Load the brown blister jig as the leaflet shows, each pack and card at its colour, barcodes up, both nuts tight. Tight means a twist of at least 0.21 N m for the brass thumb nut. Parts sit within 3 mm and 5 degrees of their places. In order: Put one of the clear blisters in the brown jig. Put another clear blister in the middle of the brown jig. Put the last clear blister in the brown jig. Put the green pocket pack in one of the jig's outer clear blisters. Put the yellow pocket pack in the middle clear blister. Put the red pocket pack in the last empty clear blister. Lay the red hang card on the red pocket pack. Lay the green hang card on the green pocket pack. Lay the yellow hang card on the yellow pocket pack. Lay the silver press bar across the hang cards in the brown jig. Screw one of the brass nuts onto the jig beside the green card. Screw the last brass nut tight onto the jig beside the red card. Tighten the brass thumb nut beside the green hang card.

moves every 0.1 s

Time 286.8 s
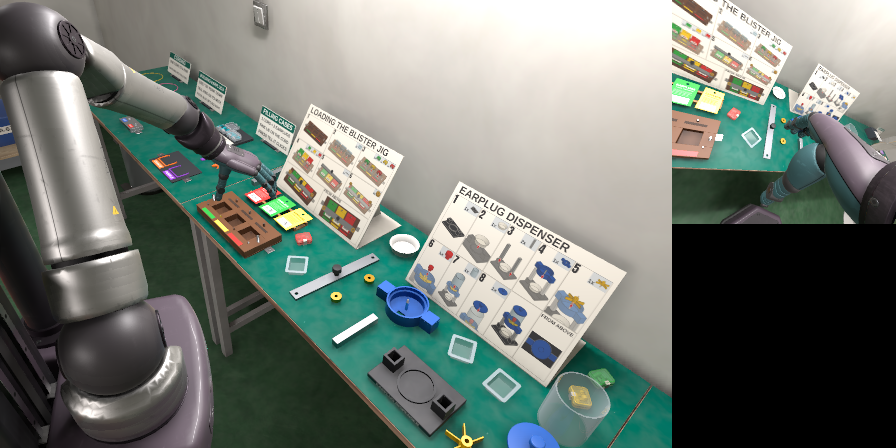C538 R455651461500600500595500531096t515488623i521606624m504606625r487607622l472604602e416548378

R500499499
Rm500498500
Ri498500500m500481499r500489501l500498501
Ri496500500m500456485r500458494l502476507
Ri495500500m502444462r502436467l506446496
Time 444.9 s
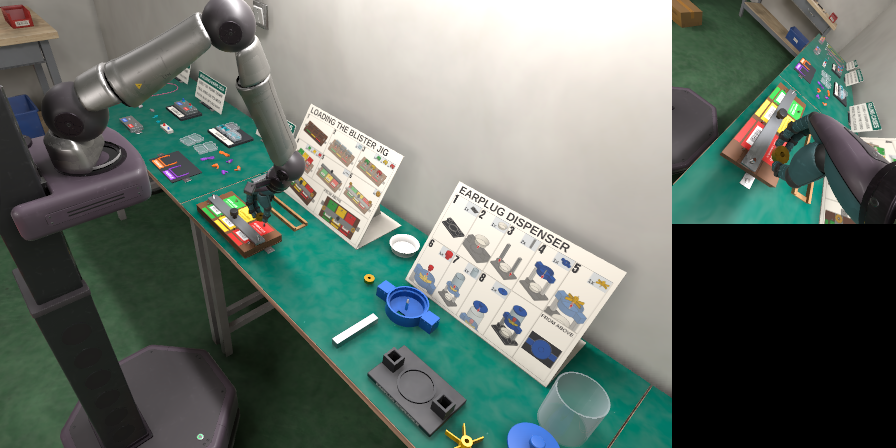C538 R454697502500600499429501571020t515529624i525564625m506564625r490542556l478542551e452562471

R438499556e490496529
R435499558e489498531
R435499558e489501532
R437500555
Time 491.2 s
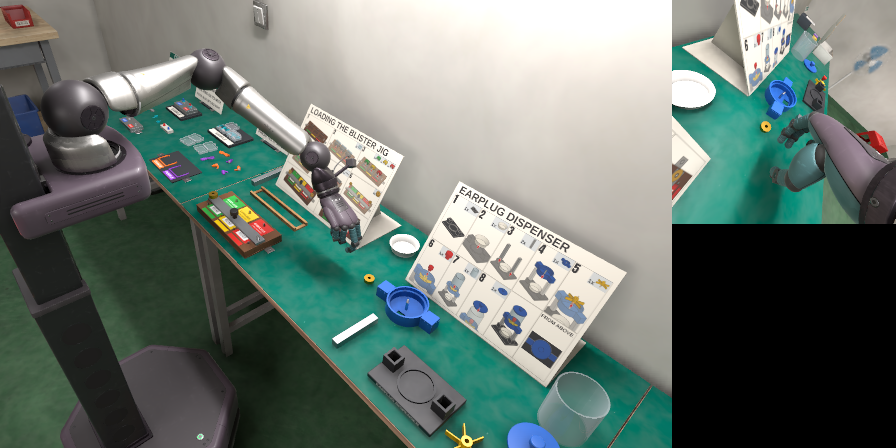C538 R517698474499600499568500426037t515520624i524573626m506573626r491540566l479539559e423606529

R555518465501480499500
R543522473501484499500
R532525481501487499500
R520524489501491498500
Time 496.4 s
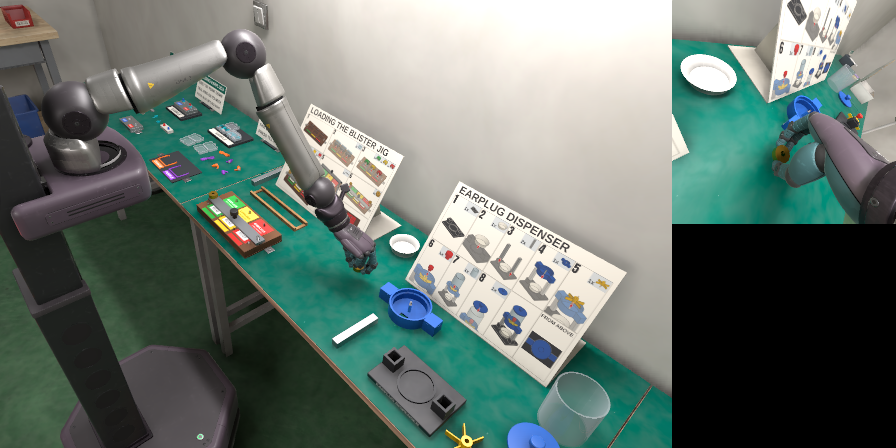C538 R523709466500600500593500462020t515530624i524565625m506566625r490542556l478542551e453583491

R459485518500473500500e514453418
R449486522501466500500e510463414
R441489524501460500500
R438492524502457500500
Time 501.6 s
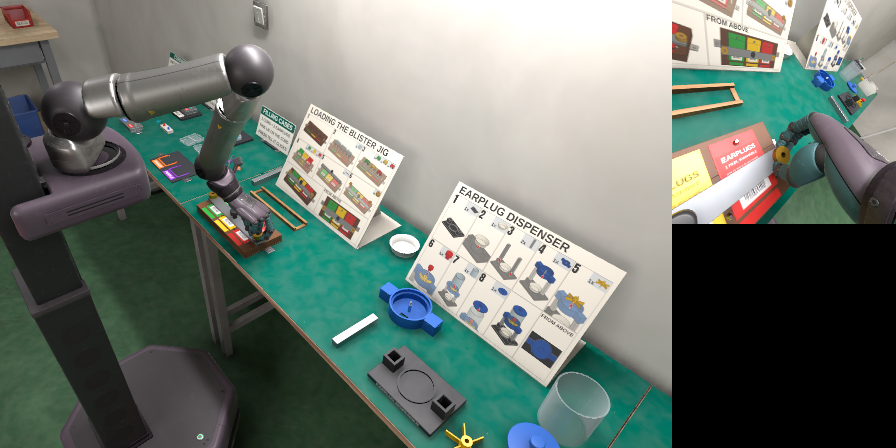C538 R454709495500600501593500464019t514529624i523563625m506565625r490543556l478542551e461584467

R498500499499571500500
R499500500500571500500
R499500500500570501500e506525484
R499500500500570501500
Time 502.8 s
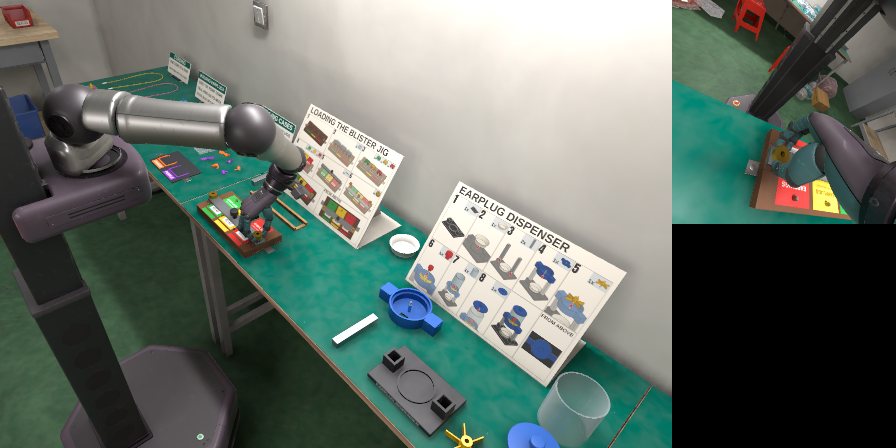C538 R454709494500600500408500462019t516530624i524564625m507565624r490543556l478542551e463603441

R499500499500550500500
hold
hold
hold
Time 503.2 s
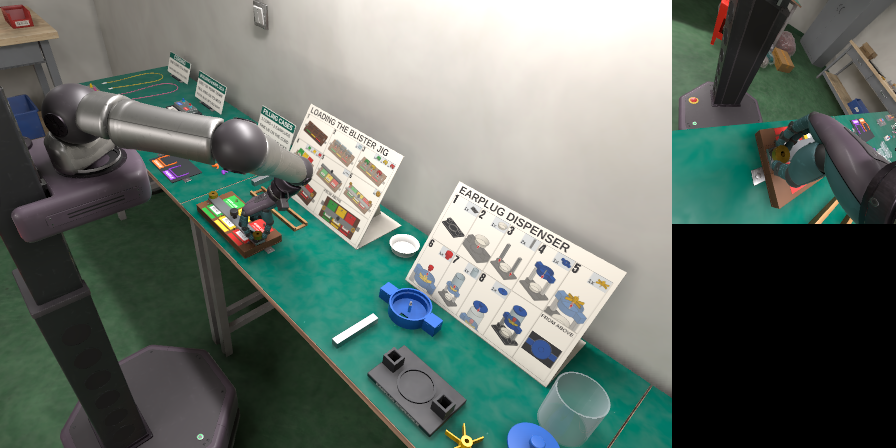C538 R454709494500600500400500504019t516530624i524564625m507565624r490543556l478542551e460605430

hold
R499500500500499500500t501518494i499492498m499491497
R499500500500494500500t500507498i500497499m500497499
R499500500500476500500t500499500i500501500m500501500
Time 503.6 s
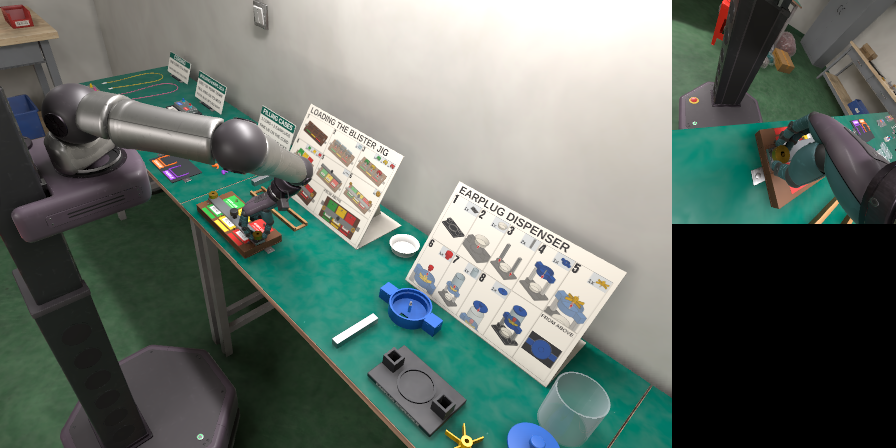C538 R454709494500600500400500501021t516529624i524564625m506565625r490543556l478542551e460605431

R499500500500454500500t500497500i500503500m500503500
R499500500500438500500t500496500i500505500m500505500
R498499501500431500500t499494500i500506500m500507500r500500503l500499501
R498499501500429500500t499494500m500504500r500499504l501497503
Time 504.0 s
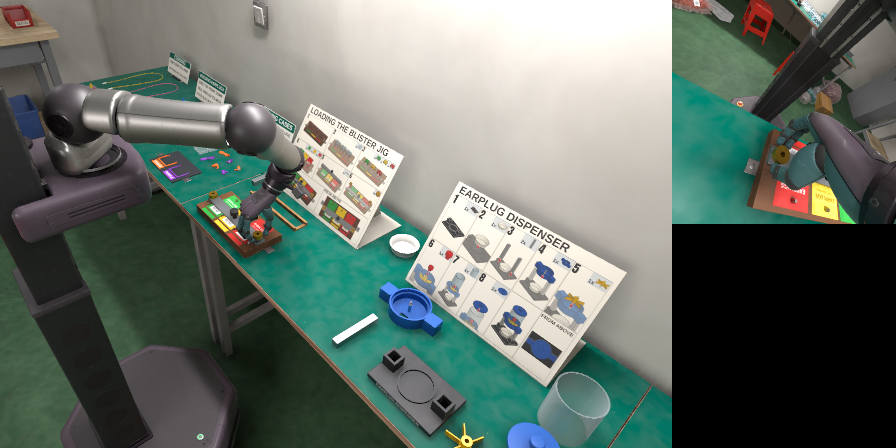C538 R454709494500600501421500439032t516524624i524570625m506571625r490543557l478542551e463603444

R498498500500428500500t499497500r500496505l500499504
R499498500499428500500r500498506l500499503e499484541
R499498500499428499500r500500504l500499502
R499499500499429499500r500501503l501499505
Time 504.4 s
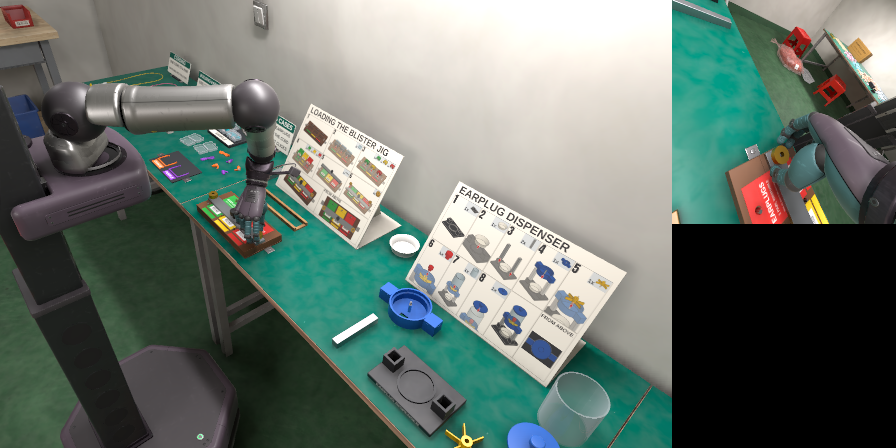C538 R454709494500600500490500400035t515522624i524571625m506572625r490541564l478539555e463597459

R499499500500429499500r500500502
R499499500500429500500e493477522
R499499499500429500500r500499501
R499499499500428500500r500500501e493478509
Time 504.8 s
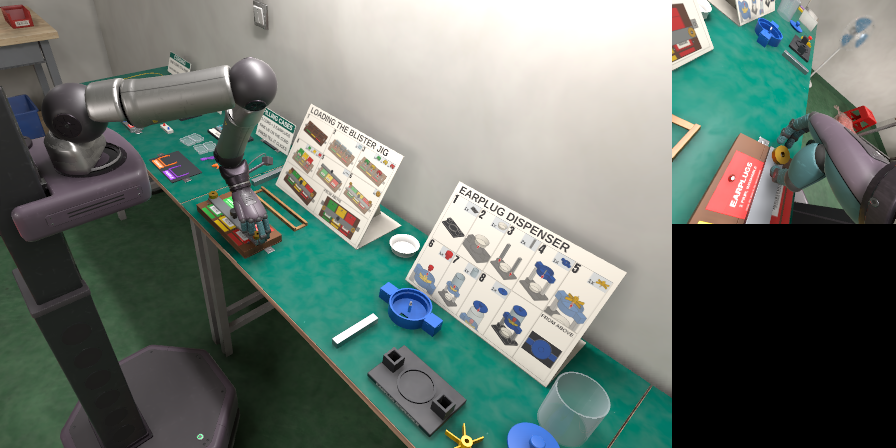C538 R454709494500600500566500425035t515522624i524571625m506572625r490540565l479539559e462590466

R499498500500428500500
R498499500500429500500e496478495
R498499500500429499500
R498499500501429499500e498480478
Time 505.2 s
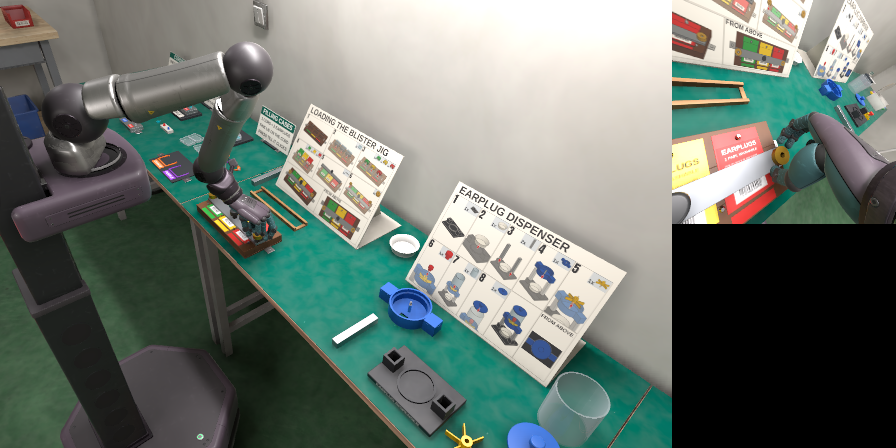C538 R454709494500600499600500496035t515522624i524571625m506572625r490540566l479539559e460582466

R499499500501429500500
R498499500501430500500e497481460
R498499499500431500500
R498500498501433500500e496494427
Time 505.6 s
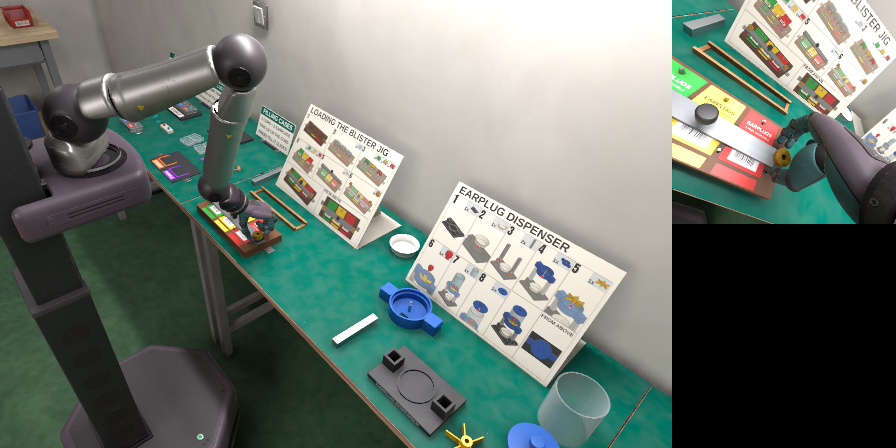C538 R453709495500600500573500569035t515522624i524571625m506572625r490541566l479539559e459575456

R498500497500435500500e492510399
R500500496501439500500
R503499495501445499500
R507500495500450498500e468572386
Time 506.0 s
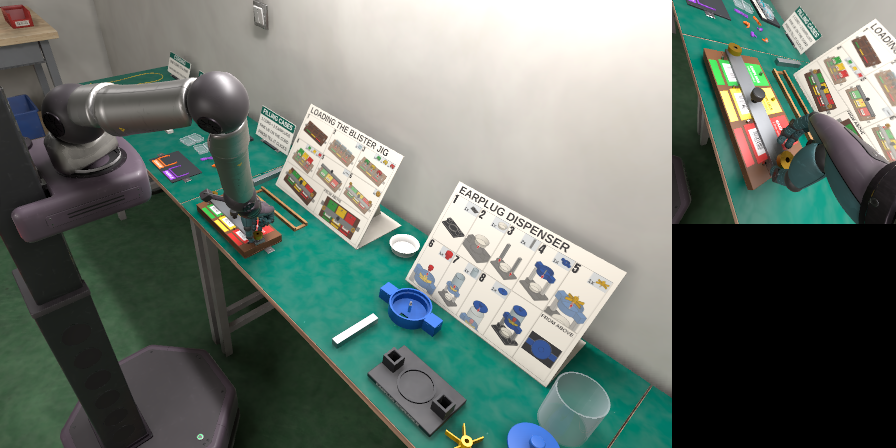C538 R451709495498600500512500599035t515522624i524571625m506572625r490541566l479539559e455581424

R509499495500449498500e470579416
R508498497501443499500
R503497500502436501500
R500497501501432501500
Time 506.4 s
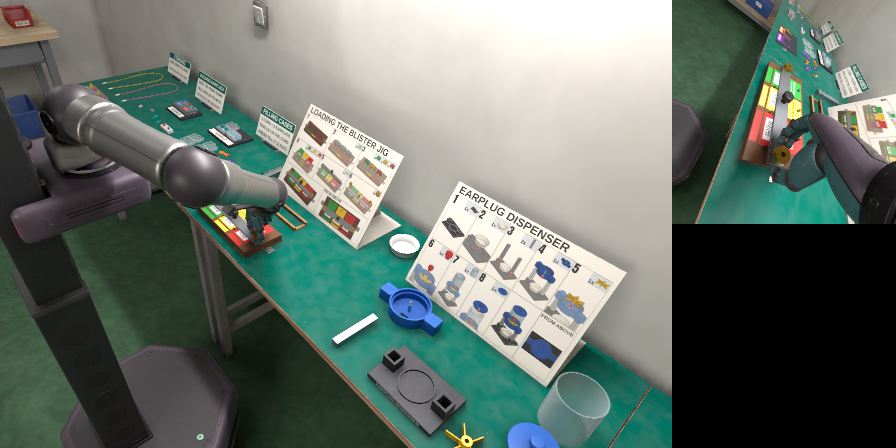C538 R454709494501600499449501586035t515522624i524571625m506572625r490541566l479539559e447605404

R499498501501430501500
R499498501500428501500
R499499501500428501500e528505562
R499499501499428501500
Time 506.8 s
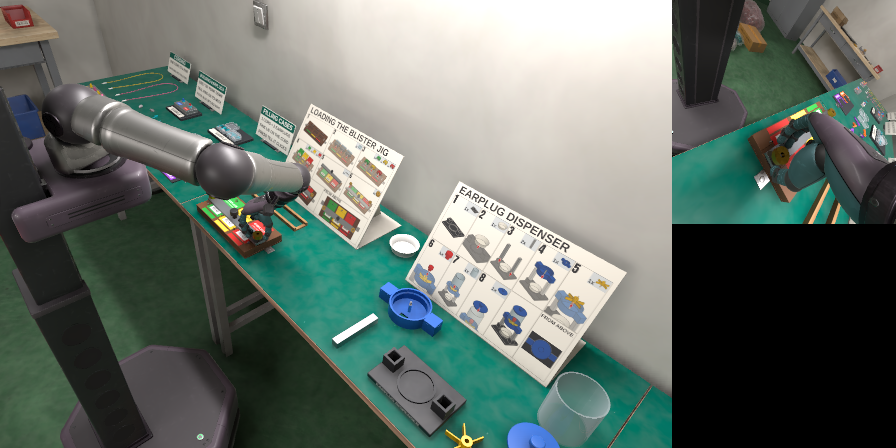C538 R454709494500600501403500523035t515522624i524571625m506572625r490541566l479539559e456610418

R499499500499428500500e521498566
R499499500499428500500
R499499500499428500500e511496556
R500499501499428499500e508494551
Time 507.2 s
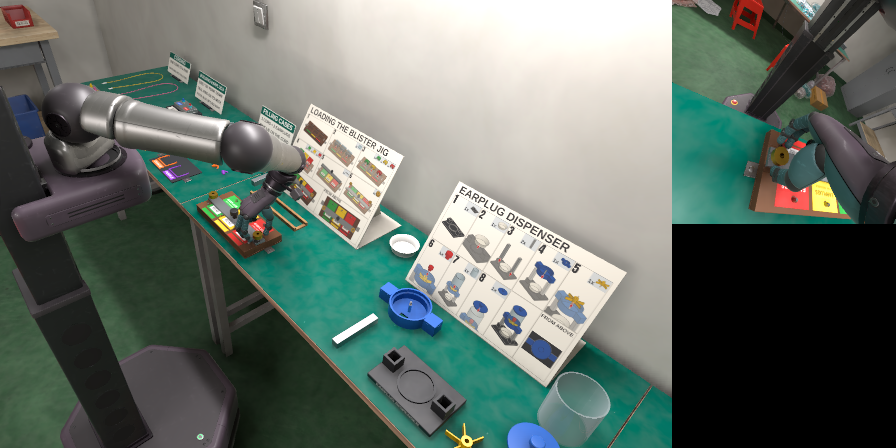C538 R454709494499600501416500445035t515522624i524571625m506572625r490541566l479539559e462609438

R500499501499440499500
R500500501499462499500
R500499501499482500500
hold
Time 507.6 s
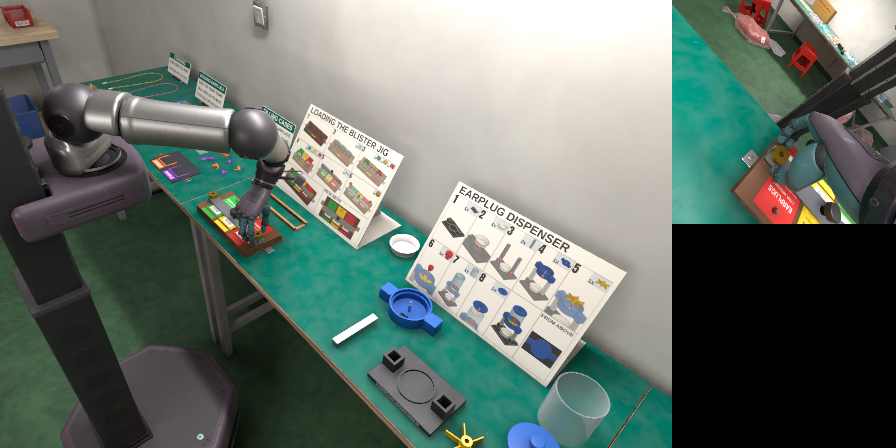C538 R454709494500600500447500415035t515522624i524571625m506572625r490541566l479539559e463607448

hold
hold
R499499499500502500500t500505500i500495500m500495500
R499499499500506499500t500502500i499500500m500500501
R499499499500525499500t501509498i499496499m500497499r500500499l500500499
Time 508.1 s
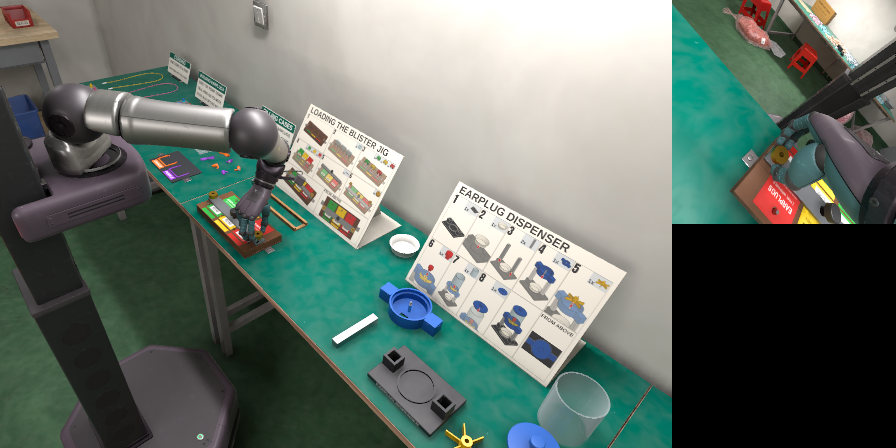C538 R454709494499600500446500416029t515524624i524569625m506570625r490541566l479539559e463607448

R499500500500546499500t500504500i500496500m500496500r500499500l500499500e496513468
R499500499500562500500t500500501i500497500
R499500499501569500500t500497501i500498501m500497501r500500501l500500501
R500500499501572500500i500502500m500496500e485513439
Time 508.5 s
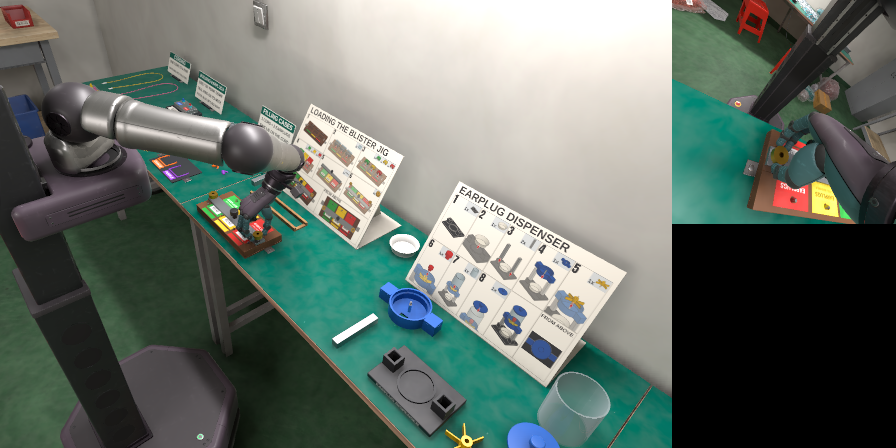C538 R454709494501600500409500459026t515525625i523566625m506566625r490540566l479539559e462611437

R500500500501573500500t501504499i501500500m500499500
R499499500501573501500t501514497i500495499m500496498r500500498l501500498
R499499500501572501500t502522494i499490498m499492497r500500497e472501435
R499499499501572501500t503524493i498489497m499489496l501500497e469496438
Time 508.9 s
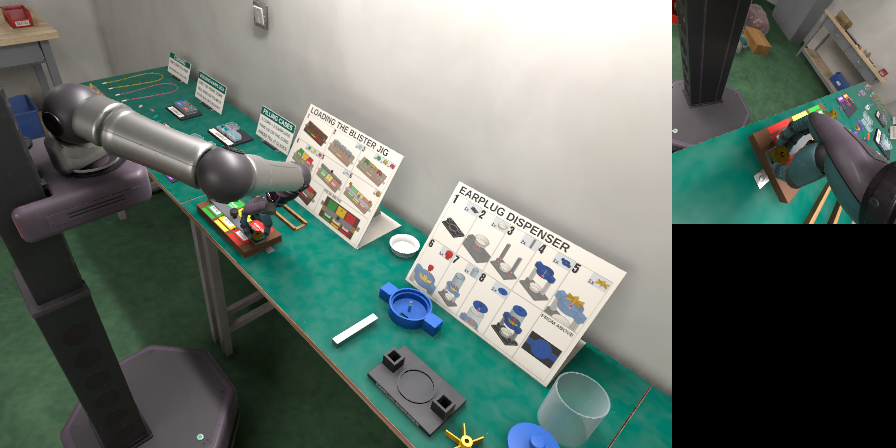C538 R454709494501600500408501539021t514528624i524565625m506564624r490540565l479539558e454613416

R499499499501572500500r500500497l501500497e469490445
R498498500501570500500t504523492i498489496m500490496r500500497
R498499500500567500500r500500497l500500498
R498499500501560500500r500500497l500500498
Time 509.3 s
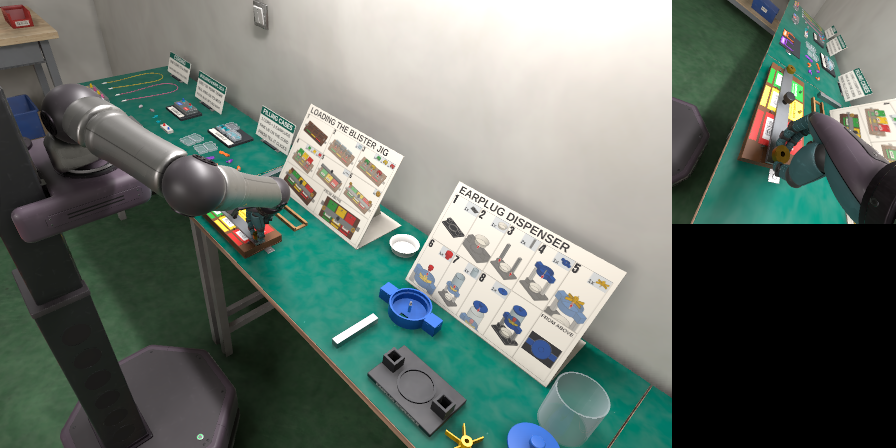C538 R454709494500600499463501593019t514530624i524565625m506564625r491540561l479539555e446606402

R496499501501553500500
R496499502502547500500t505522493i498488497r500500497l500501498e530419584
R497498502502548500500e529430603
R499498501501553500500
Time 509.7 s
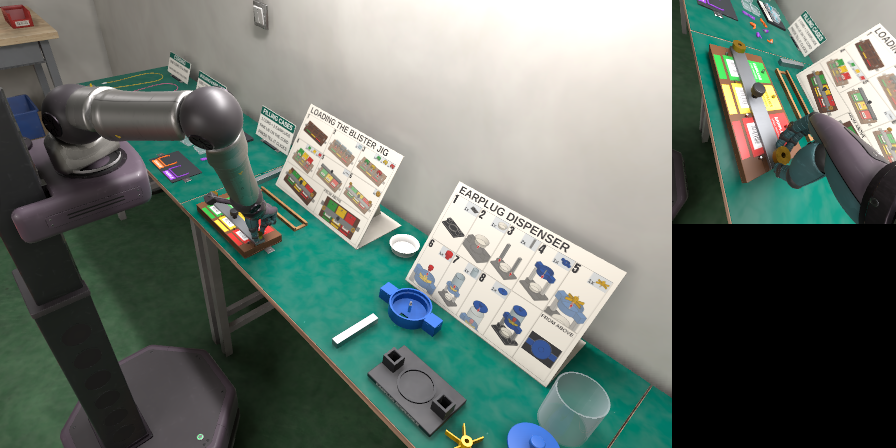C538 R454709495499600501519500598019t511528624i523562625m506563624r491540558l479540553e454582422

R500498500499559499500t509524492i499492497r499501499l500501498
R500498499498564499500t509523493i499494498m500492497e511497572
R500499499498568498500t509522494m500493498
R499499499498571499500t508521494i499494498m500494498r500501499l500501499
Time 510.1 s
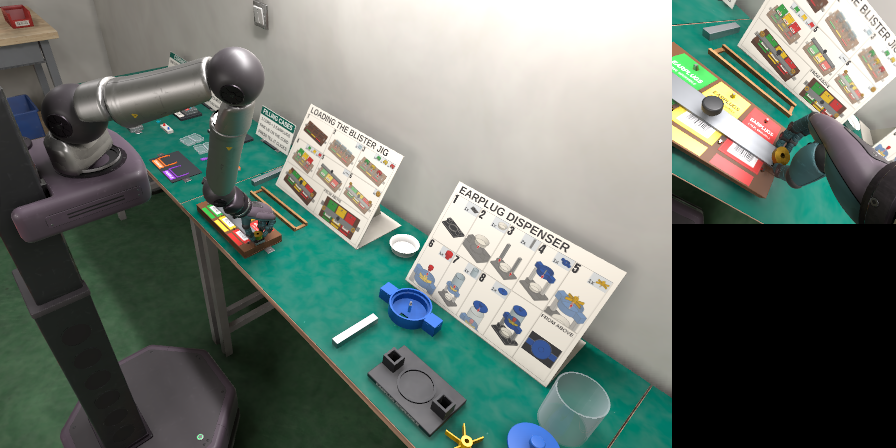C538 R454709495499600502578500563020t513527624i523563625m506562624r490541557l478541551e459578446

R498499499498572499500t508520494e508526542
R498499499498572499500i499494498r500502499
R498499499498572499500t506519494e506532524
R498499500498572500500m500495498
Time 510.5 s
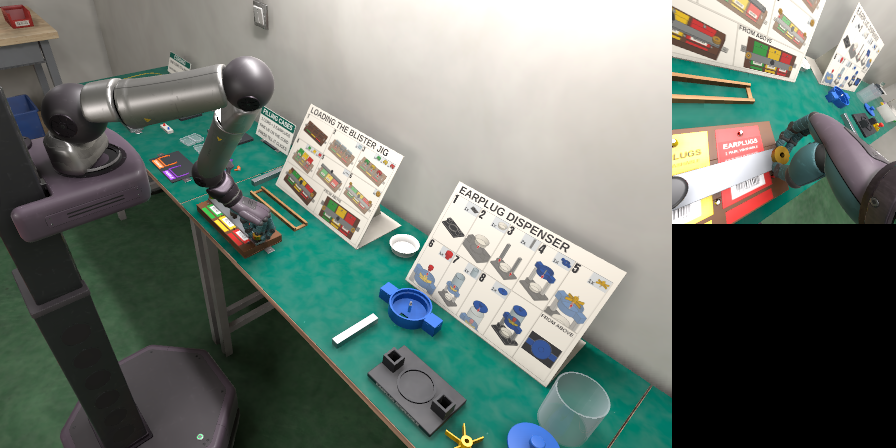C538 R454709494500600501599500486020t515528624i524564625m506562625r490542556l478542551e462587457

R498499500499572500500e505532506
R498499500499572500500t505520494i499492498m500494498
R498499500500572500500m500493497
R498499501500573500500t505520494e503531488
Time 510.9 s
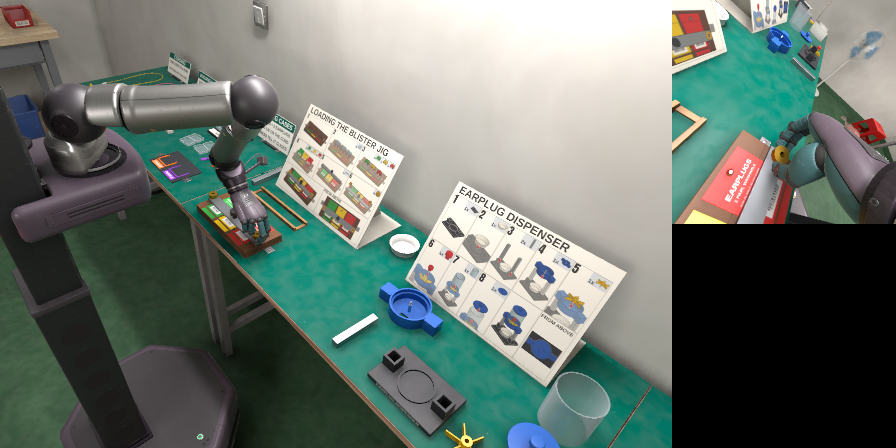C538 R454709494500600500558500419020t515528624i524564625m506563625r490543556l478542551e463597459

R499499500500573501500i498491497
R499499500500573501500t504519494
R499499500500572501500e500525472
R499499500500572501500
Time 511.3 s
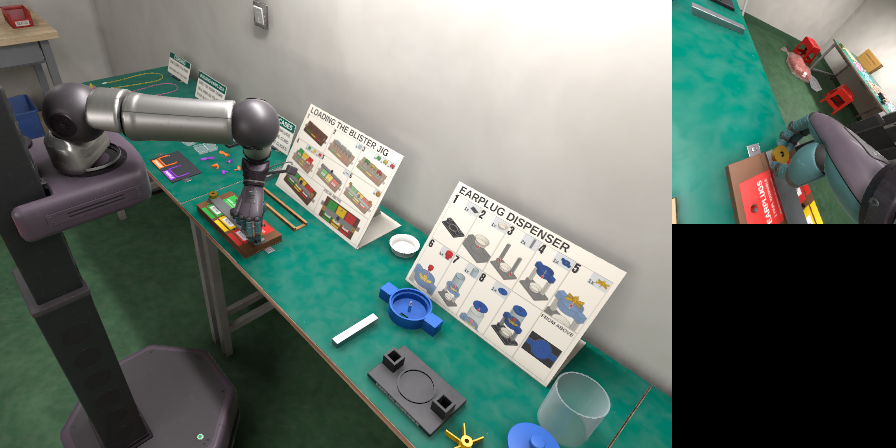C538 R454709494500600500480500402020t516529624i524565625m506563625r490543556l478542551e464606452

R499499500500572501500
R500499499500573501500e494520455
R499499499500573500500
R499499499500573500500e486518441
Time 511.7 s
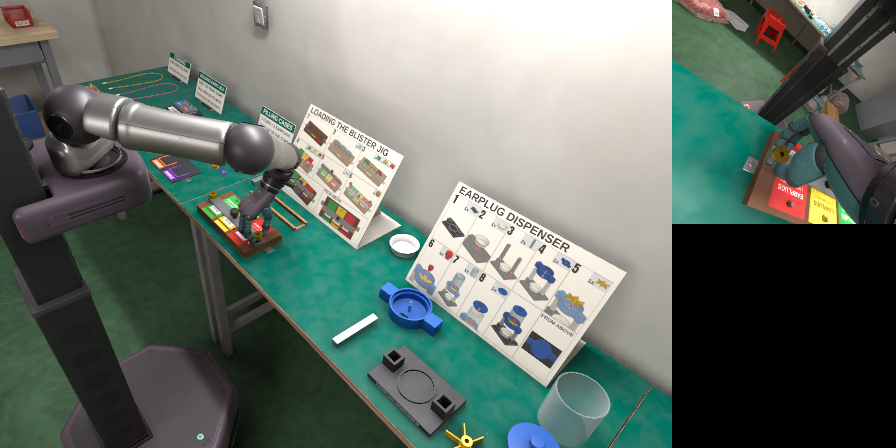C538 R454709494500600500415500447020t516529624i523565625m506563625r490543556l478542551e462612439

R499499499500567500500
R499499499500548501500
hold
hold
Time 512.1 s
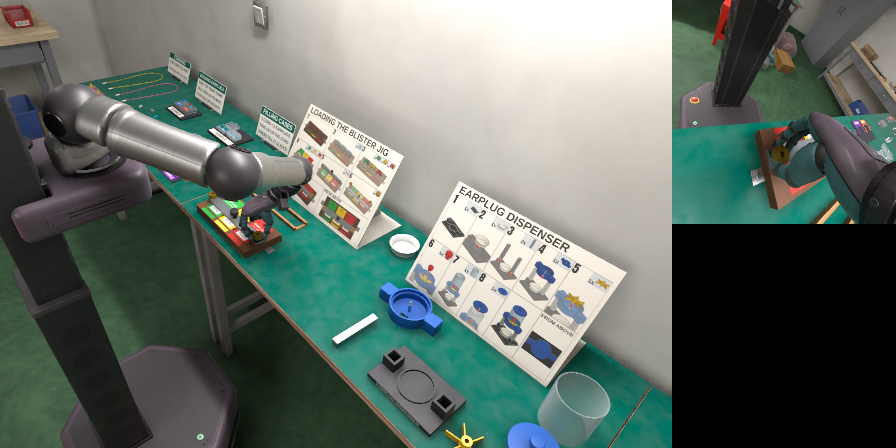C538 R454709494500600500400500504020t515529624i523565625m506563625r490543556l478542551e457616424

hold
Rt503520494i499490497
Rt503519494
Rt501509498i499495499m500497499
R498499499500498500500t500499500i499500500m500501500
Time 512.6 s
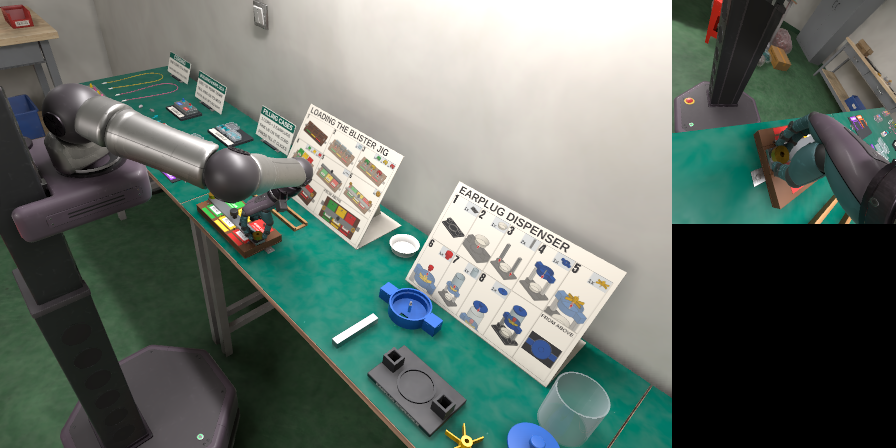C538 R454709494500600500400500507021t515528624i524565625m506563625r490543556l478542551e457616423

R498499499500484500500t500498500i499503500m500502500
R499499499501462500500t501496500i500505500m500504500
R499499500500443500500t501495500i500507500m500507500r500499502l500499502
R499499501500432500500t500495500i500505500m500507500r500497503l500499503
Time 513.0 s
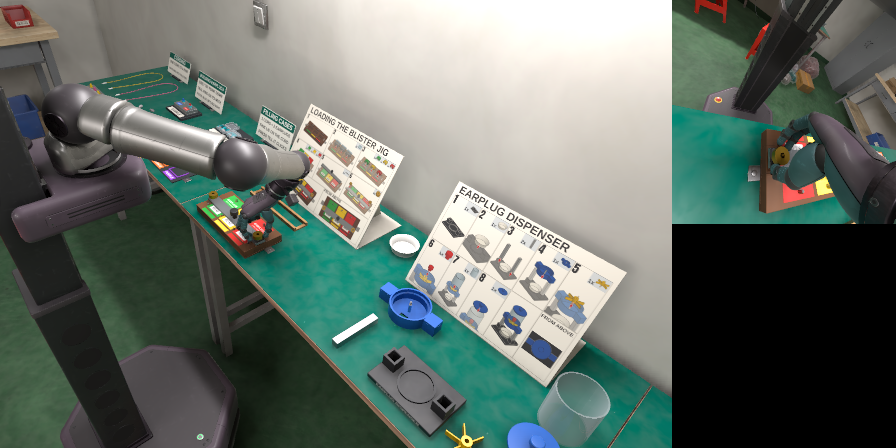C538 R454709494500600500406500465031t515523624i523571625m506569625r490542557l478541552e460614431

R499499501500429499500t500497500i500502500r500498506l501497504e511485555
R499499500500428500500t500499500m500502500r500499504l501499505
R500499500500428500500r500500503
R500498500499428500500r500500502l500500502
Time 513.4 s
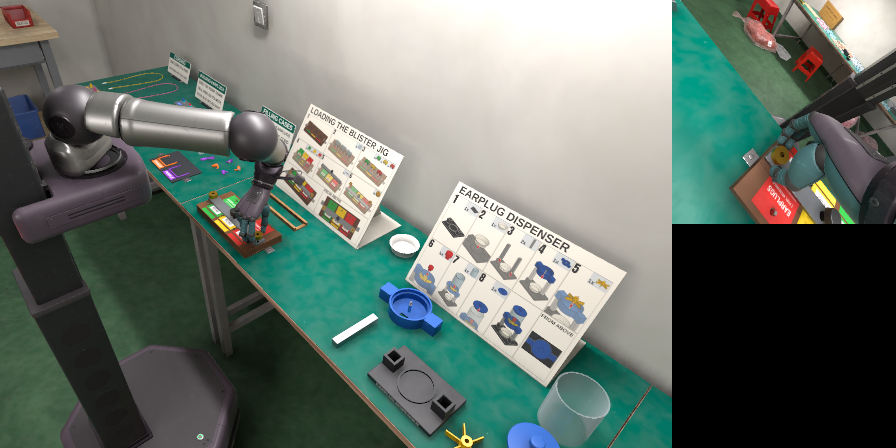C538 R454709494500600501461501408035t515521624i523572625m506572625r490540562l479540557e463609447

R499498500499428499500r500500502l500500502e501478531
R499498500500428499500r500500502
R499499500500429500500r500500502l500500502
R499499500500429500500r500500502e498473513
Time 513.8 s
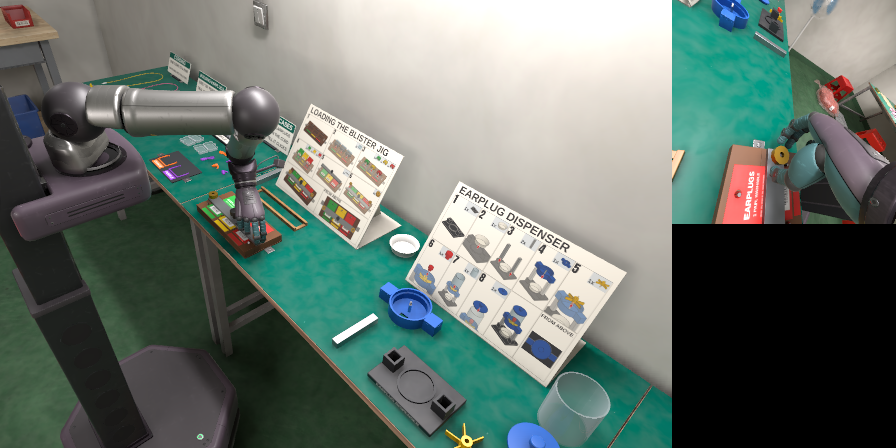C538 R454709494500600500541500409035t515521624i523572625m506572625r490540565l478539559e464600457

R499499500500429500500
R498499500500428500500r500500501
R498499500500428500500e496468497
R498499500500428500500
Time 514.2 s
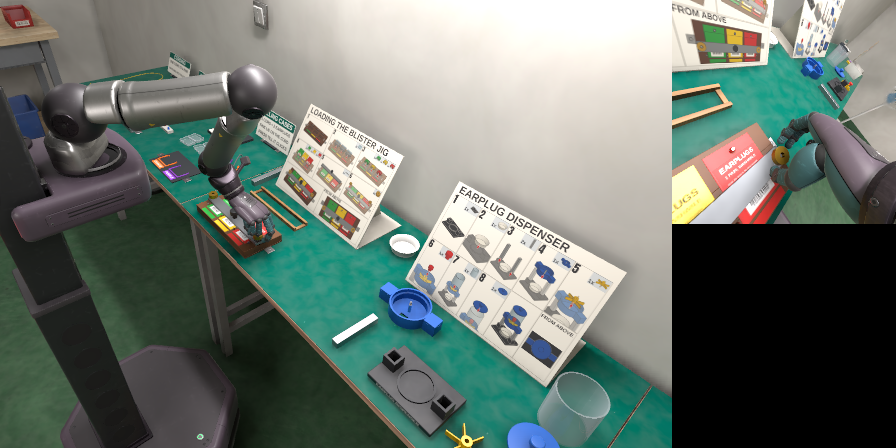C538 R454709494499600500594501467035t515521624i523572625m506572625r490540566l478539559e463590459

R498499500500429500500
R499499500501429499500e494470475
R498499500501429500500
R498499499501428500500e492477456
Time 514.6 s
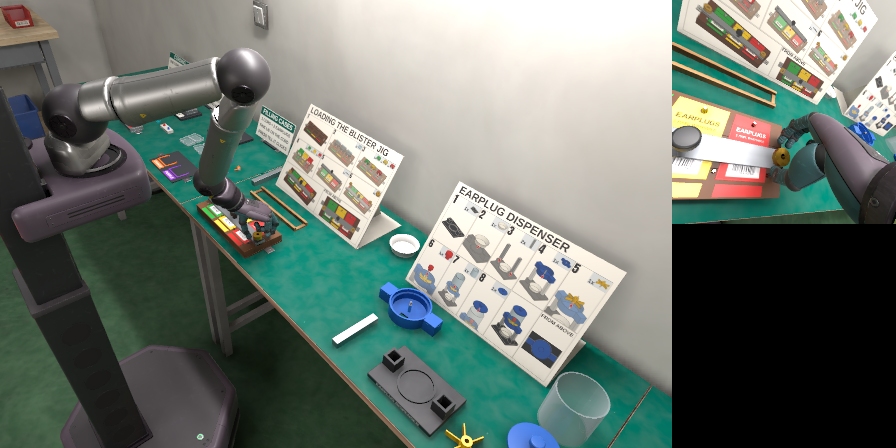C538 R454709495500600500589500546035t515521624i523572625m506572625r490540566l478539559e460581453

R498499498501429500500
R498500497501431500500e489497427
R499500496500435500500e484517408
R500501495500441500500
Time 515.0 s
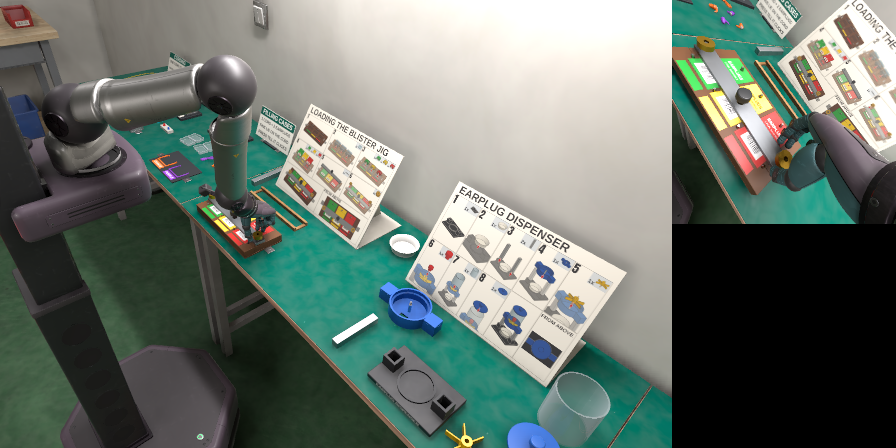C538 R452709496499600500531500595035t515521624i523572625m506572625r490540566l478539559e457578434

R505500494500447499500e470565392
R508499494500448498500e471576416
R508497497501443499500e480572449
R504497500501436500500e495560486
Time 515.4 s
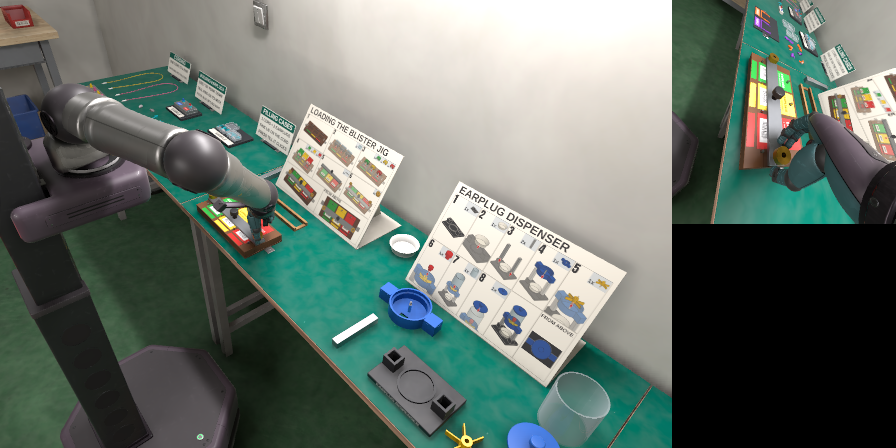C538 R454709494501600499469501595035t515521624i523572625m506572625r490540566l478539559e448598405

R501498500501432501500
R499498501501429501500
R499499501500428501500
R499499501500428501500e528508562
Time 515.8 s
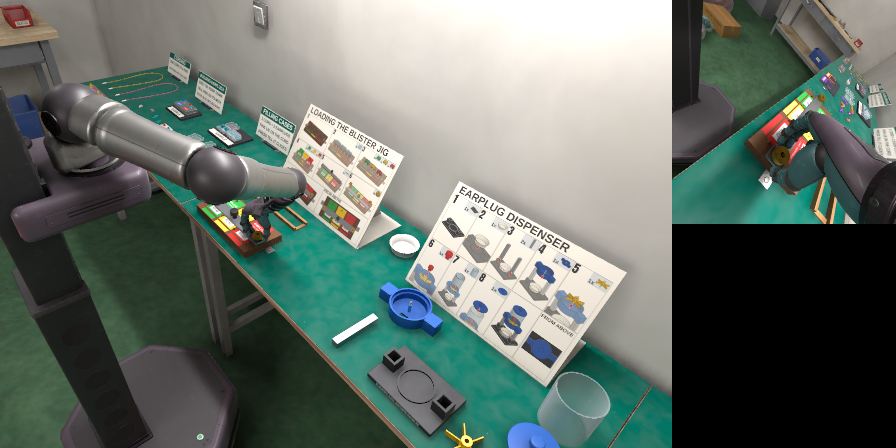C538 R454709494501600500410501544035t515521624i523572625m506572625r490540566l478539559e453610413

R499499501499428501500
R498499501499428501500e521497565
R498498501499428500500
R499498500499428500500e512494558
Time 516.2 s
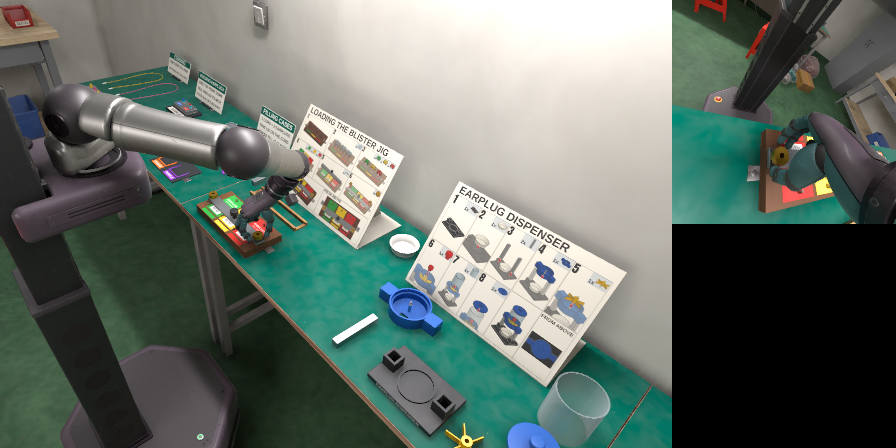C538 R454709494500600501406500465035t515521624i523572625m506572625r490540566l478539559e461609433

R500499500499428500500e508494552
R499499501499438500500
R499499501499459500500
hold
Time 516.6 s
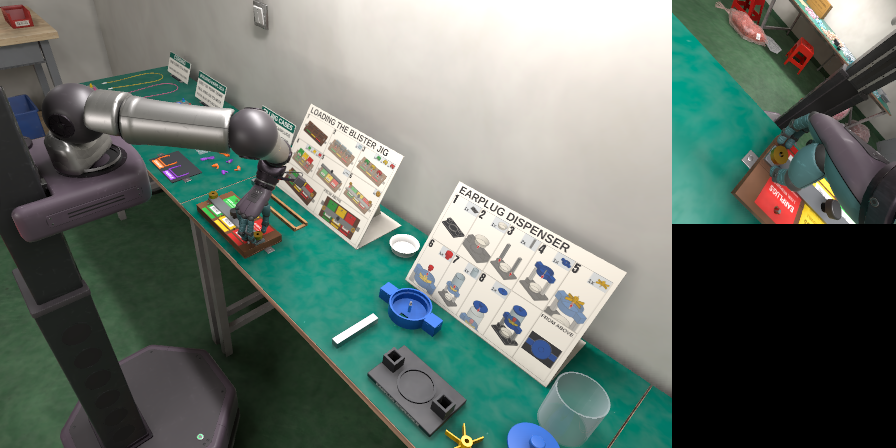C538 R454709494499600500445500416035t515521624i523572625m506572625r490540566l478539559e463607448

hold
hold
hold
R499499500500501500500t500505500i500496500m500496500
R499500500500506500500t500503500i500498500m500498500
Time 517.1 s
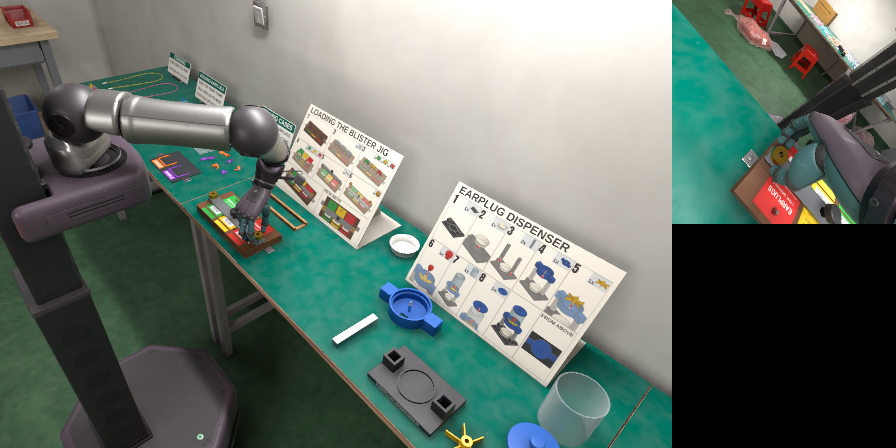C538 R454709494500600500448500415034t515522624i523571625m506572625r490540566l478539559e464606449

R499500500500525499500t500508498i500497499m500497499r500500499e498508482
R499500499500546499500t500504500i500496500m501496500r500500501
R499500499501562500500e494514455
R500500499501569500500t500497501m500497501r500500501e490514445
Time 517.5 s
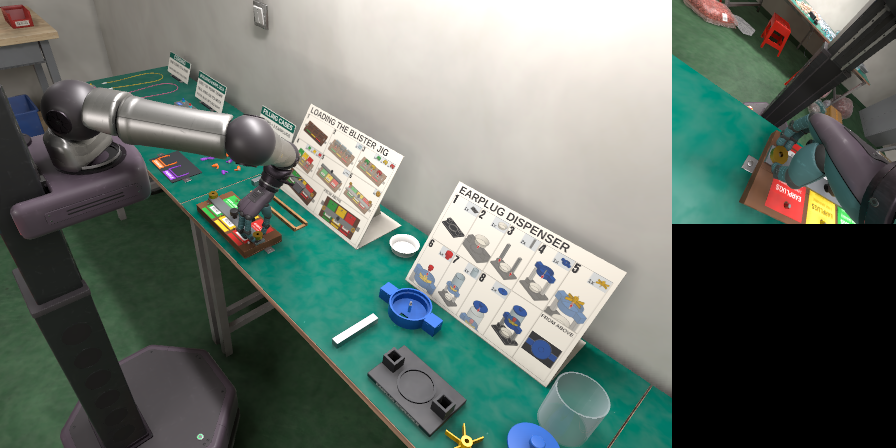C538 R454709494500600500419500442025t515526624i523566625m507567625r490540566l478539559e462609441

R500500499501572500500i500496500m500496500
R500498499500573500500t501504499i500499500m500499500e481510436
R499499499500573501500t501515496i499495498m500495498r500500498l501500499
R499499500501572501500t502523493i499491497m499491496r500500497l501500497
